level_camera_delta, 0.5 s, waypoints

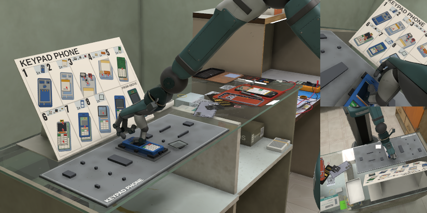R -92 514 1150, -11 99 -7, -84 -6 54, 15, tips 17 26 106, 18 68 107, 7 44 74. Camera 534, 0 33 94, 100 1 0

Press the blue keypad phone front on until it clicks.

R523476489496504499510t499494500i499507500m500500500
